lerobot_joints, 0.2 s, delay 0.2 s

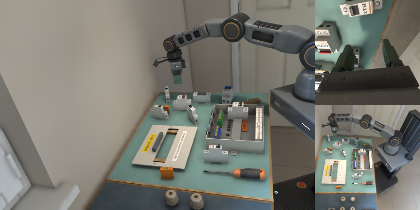R joints 50 70 41 0 70 -39, 469 -482 111, 0 1 -100, -19 -98 -1, 61. Torso joints 547. Base. Camera 747 798 703, -10 -87 -49, -97 20 -16
{"j1.pos": 49.8, "j2.pos": 69.9, "j3.pos": 40.9, "j4.pos": 0.4, "j5.pos": 69.7, "j6.pos": -38.9, "grip.pos": 65, "t1.pos": 547.3, "forward.pos": 0.0, "left.pos": 0.0, "turn_left.pos": 0.0}

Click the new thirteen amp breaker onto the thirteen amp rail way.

{"j1.pos": 50.1, "j2.pos": 73.7, "j3.pos": 34.1, "j4.pos": 0.7, "j5.pos": 72.4, "j6.pos": -37.7, "grip.pos": 65, "t1.pos": 547.3, "forward.pos": -0.2, "left.pos": 0.0, "turn_left.pos": 0.0}
